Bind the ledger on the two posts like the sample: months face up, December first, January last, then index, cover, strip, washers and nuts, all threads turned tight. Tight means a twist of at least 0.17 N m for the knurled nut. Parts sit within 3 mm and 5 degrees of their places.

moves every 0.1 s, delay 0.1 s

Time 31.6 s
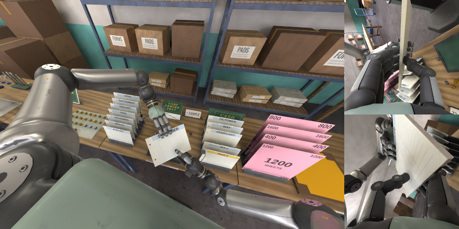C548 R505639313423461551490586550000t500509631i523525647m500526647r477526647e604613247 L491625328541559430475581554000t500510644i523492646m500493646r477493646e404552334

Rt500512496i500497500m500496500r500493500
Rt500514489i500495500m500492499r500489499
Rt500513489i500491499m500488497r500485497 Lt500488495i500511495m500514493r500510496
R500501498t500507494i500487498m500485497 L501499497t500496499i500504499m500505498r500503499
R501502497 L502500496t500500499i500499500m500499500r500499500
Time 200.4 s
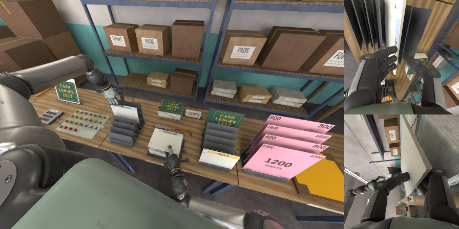C548 R495672336475510596504599491000t500509633i523526647m500526647r477526647e574632241 L411636400521596520517477596021t500520645i523482646m500482646r477482646e381549314

hold
hold
L501499498
R500499499 L501504497
R500500499 L502510496
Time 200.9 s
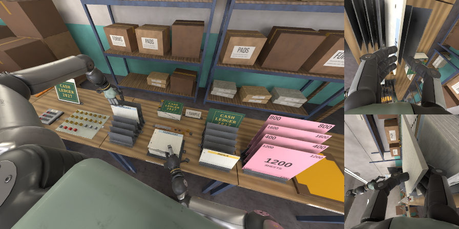C548 R495673336475510596504599491000t500508634i523526647m500526647r477526647e573632241 L411636400521596520517477596021t500520645i523482646m500482646r477482646e381549314

R500501499 L501516496
R500502499 L500519495
R500503499 L500518495
R501504499 L500515495
R501504499 L500509496
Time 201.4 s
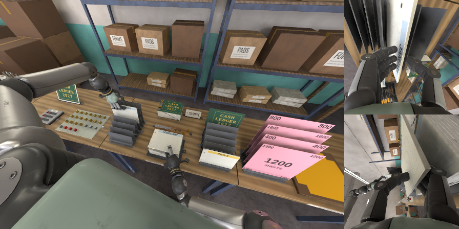C548 R495674336475510596504600491000t500509633i523526647m500526647r477526647e572632241 L411645398521596519517477596021t500520645i523482646m500482646r477482646e381551314

R501505498t500504495i500497500m500497500r500497500 L501504498
Ri500496499m500495499r500495499 L501501499
Rt500504496i500496499m500494500r500493499
Rt500505495i500496498m500492499r500491498
Ri500498497m500491498r500489497
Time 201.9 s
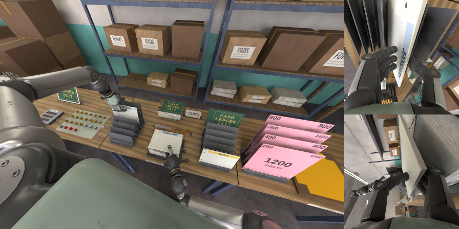C548 R495675336475511596505599490001t500507634i523524647m500526647r477527647e572632241 L411648398521596520517477596021t500520645i523482646m500482646r477482646e381552315

Ri500500498r500488497 Lt500499500i500501500m500501500r500501500
R501503498500500500500 Lt500495500i500505500m500504500r500504500
R500505498499500499500
R500506498499500499500 Lt500495500i500505500m500504500r500504500
R501506497498500499500 Lt500495500i500505500m500504500r500504500
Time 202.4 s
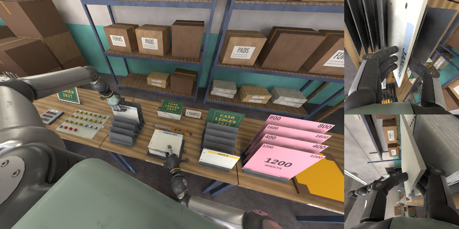C548 R495675337475512596506599489000t500506633i523524647m500524647r477524647e573632241 L411648398521596520517477596015t500518645i523485647m500485646r477484646e381552315

R501506497499500499500 Lt500495500i500505500m500504500r500504500
Lt500495500i500505500m500504500r500504500
Lt500495500i500501500m500504500r500504500
L501498499t500501500m500504500r500505500
Lt500495498i500504499m500502499r500502499
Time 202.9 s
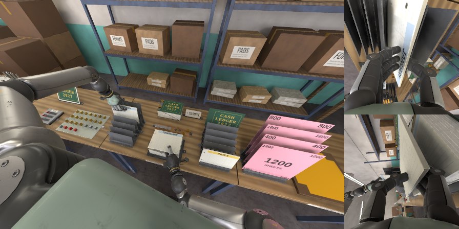C548 R495675337476516596509599486000t500507633i523523647m500524647r477524647e573631242 L411648398521596520517477596006t500513645i523489647m500489647r477489647e381552315

Lt500485493i500509496m500506497r500506497
Lt500476487i500513494m500511495r500510495
Lt500474485i500514493m500513494r500513494
Li500514494
Lt500476486
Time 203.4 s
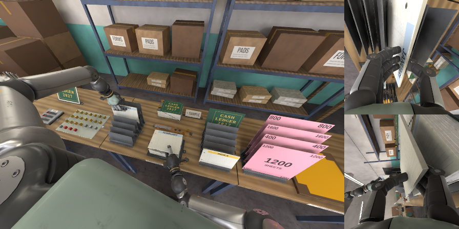C548 R495675337476516596509599486000t500506633i523523647m500523647r477523647e573631242 L411648398521596519517477596003t500511644i523491646m500490646r477490646e381552315

hold
R502505497500500500500
R502505497499500499500i500503500m500502500r500501500
R502506497499500498500i500504500m500503499r500503499
R502506496499500498500i500505500m500503499r500503499
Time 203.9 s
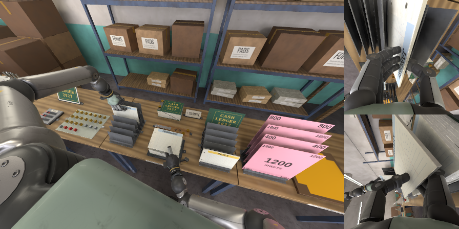C548 R495676337476517596510598485000t500508631i523524647m500524647r477524647e574631242 L411648398521596519517477596002t500511644i523491646m500491646r477490646e381552315

Rt500506496i500503499r500502498
Rt500508495i500501498m500501499
Rt500508494i500498497m500499499r500501499
hold
hold
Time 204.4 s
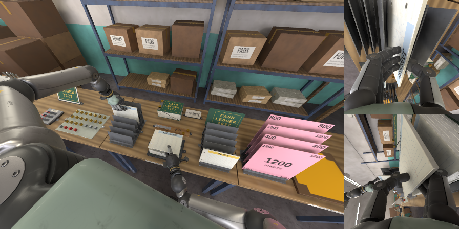C548 R494675337477519595512598483001t500509632i523528646m500527646r477526646e574631243 L411648398521596519517477596002t500511644i523491646m500491646r477490646e381552315

Ri500496501m500496500r500497501
Ri500494502m500493501r500495502
Rm500492501r500494502
R503506496502499499500t500508493i500491500m500491500r500493501
R502505497503499499500i500491498m500491498r500493499
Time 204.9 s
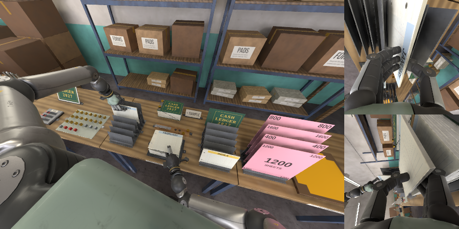C548 R495676337477520595512598483000t500508633i523526648m500525648r477525648e574631242 L411648398521596519517477596002t500511644i523491646m500491646r477490646e381552315

R502505497504499499500i500493497m500493497r500496497
R502504498504499498500
R502505498
hold
Ri500500498m500501498r500502498
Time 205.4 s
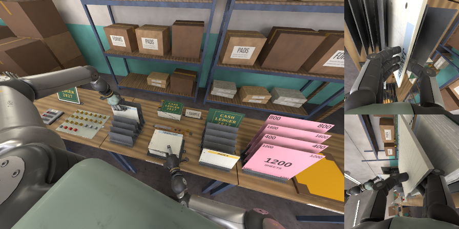C548 R495676337476517596514598487000t500506633i523524648m500524648r477523648e573631243 L411647398521596519517477596002t500511644i523491646m500491646r477490646e381552315

Ri500502498m500503498r500504498
Rt500488509i500494497m500504498r500506498
Rt500477513i500489497m500502498r500505498
Rt500481510m500500498r500504498
Rt500486503m500503500r500506500
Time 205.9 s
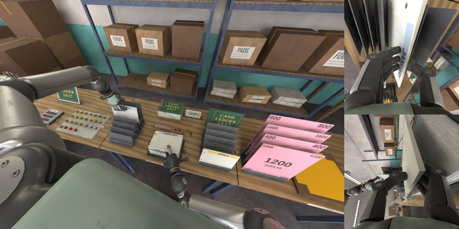C548 R494676337476517596514598486006t500500638i523523646m500524645r477523645e574631243 L411648398521596519517477596002t500511644i523491646m500491646r477490646e381552315

Rt500488501i500495498m500506502r500509503
Rt500485502m500507503r500507503
Rt500484503m500508503
Rt500488502m500509503r500508503
hold
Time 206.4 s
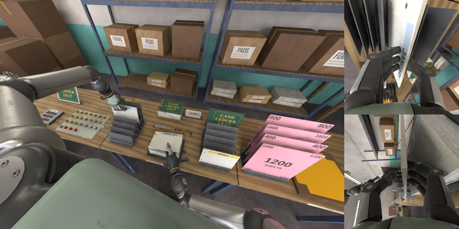C548 R495676337475517596514598487026t500478645i523517644m500522646r477522646e574631243 L411648398521596519517477596002t500511644i523491646m500491646r477490646e381552315

hold
hold
R507505496501501499500 L500495499
R514506493501502499500 L501489499500500500500
R525506488501503499500 L502480498499500500500
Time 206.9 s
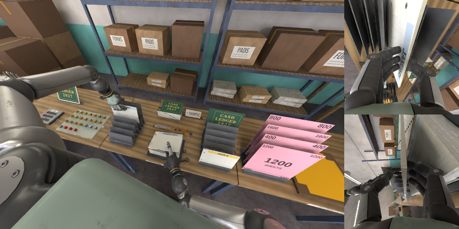C548 R496676336476517596513598486036t500471646i523517644m500524648r477523647e574631242 L411646398521596519517477596002t500511644i523491646m500491646r477490646e381552315

R535506484501503499500 L504471496498500500500
R541505481501504499500e524497488 L507463492498500499500
R543504479501504499500 L510460489499500497500
R536503475t500499501m500501498r500502499 L518460488499500496500t500478488r500514494
R526500473501499499500m500500498r500503498 L525464487499500496500
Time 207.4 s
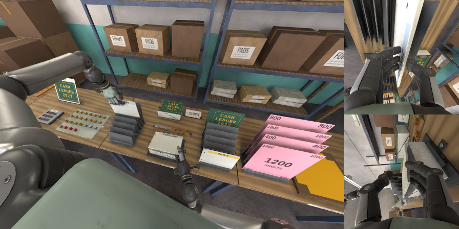C548 R513677327482516597512598486040t500471646i523515643m500528648r477525648e585630236 L414629395523596516516480597001t500509644i523491646m500491646r477490646e379549313

R514495474501497499500m500497498r500501498 L533469487499500496500
R507495477501497499500t500501500m500498500r500499499 L534476487499500496500i500514494m500514494
R503497486t500503499r500499500 L527483490
Rt500503498 L516490494499500498500
Rt500503498 L508495497t500481490i500515493r500515493
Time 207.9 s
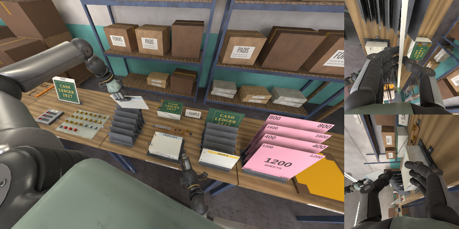C548 R518675317479516596514598487036t500471647i523515643m500525647r477526646e594628229 L429617390529595515515480597000t500508643i523490647m500490646r477490646e378547312

Rr500499501
R500499498
hold
Rt500499500i500510503m500501500r500501500 L502498497
R501499498502498501500 L509497496499500498500
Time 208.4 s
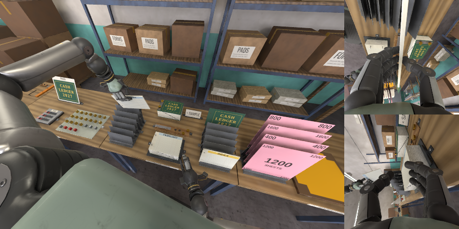C548 R518675317479516596514598487033t500474645i523515643m500524647r477525647e594628229 L430616389530594514515481597000t500508643i523490647m500490646r477490646e379547312

R500497497503496501500i500509503 L518497495497499496500e505494505
R500494495506494501500m500501500 L531497492494497494500
R500493494508492501500 L542495488492496491500
R500492493509490501500 L549495486490496489500
R499490493510489502500 L550495485490495489500t500482491i500516493m500515493
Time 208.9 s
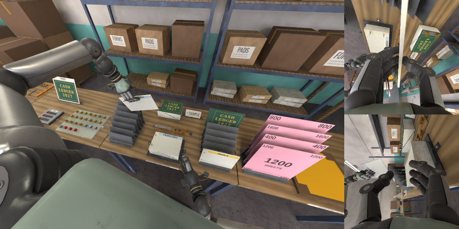C548 R518673315468506595513599498035t500473645i523525647m500525647r477526647e597626229 L445615385540591506509489599000t500508643i523490647m500490646r477490646e381545315

R499490492510489502500 L548497483489495490500
R499491492510490501500 L541499480488495492500
R499491493510490501500e503495508 L534501474486495495500
R499491493510489502500 L526503469484495499500
R499490493510489502500 L520505467482496501500
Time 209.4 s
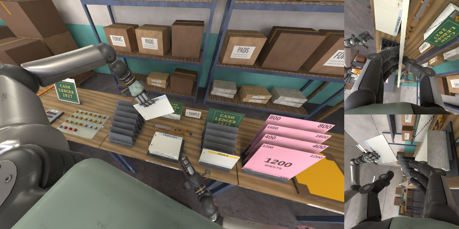C548 R516668311450489586509598518035t500473645i523525647m500526647r477526647e600624231 L468615374552585490499513599000t500508643i523491647m500490646r477490646e386546320

R500491493510490502500 L518506465482496502500
R499491493510490501500 L517507465482496503500
R498490493510490501500 L517507465482496503500e511499509
R499490493510489502500 L517507465482497502500e510500509
R499491493510489502500e497501499 L517506465482497502500e510505509
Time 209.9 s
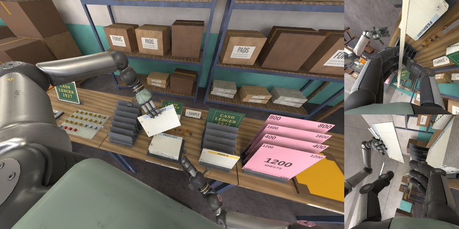C548 R515662308435473571501593537035t500473645i523525647m500526647r477526647e600622234 L477619356550580466490545589000t500508643i523491647m500491646r477490646e391546325

R499490494510490501500 L517507464481496503500
R499491493510490501500 L517508464481496503500
R499491495509491502500 L517508465482496503500t500483491r500516492
R498493495507492502500 L517507465482496503500
R499495496504495501500 L515506469484496502500
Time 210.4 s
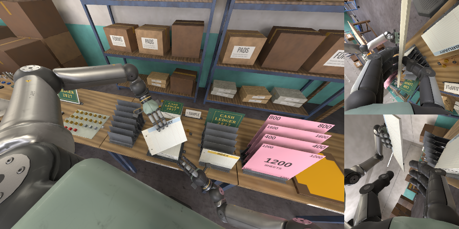C548 R514658305425460552490586551035t500473645i523525647m500526647r477526647e598623236 L486624337549567444481571568000t500508643i523491647m500491646r477490646e395551328

L513506473487497502500
R501499499501500500500 L508503483492498501500
hold
hold
R500499498 Lt500484492i500516492m500515492
hold
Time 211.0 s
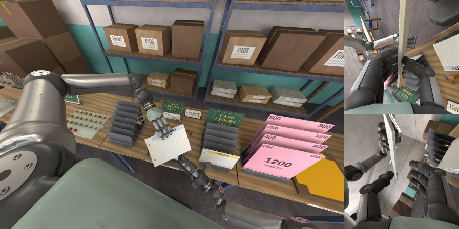C548 R514657304423459549489584553035t500473645i523525647m500526647r477526647e597623236 L491626328550558436476581554000t500508643i523491647m500491646r477490646e397555329

hold
R497491503
R492482508
R489473514501500499500
R487468518
